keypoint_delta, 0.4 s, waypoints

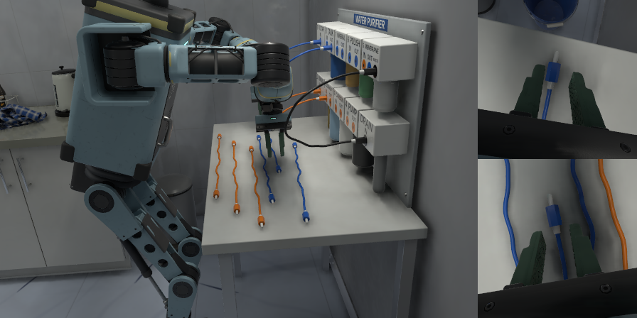R 82 479 1165, 2 88 -47, -100 1 -2, 28. L 76 469 1607, 0 88 47, 100 0 2, 28. Base. Camera 529, -3 39 92, 100 7 0

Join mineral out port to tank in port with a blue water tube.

R504519487494500499506500498 L499530493492500501504500501 B500500500
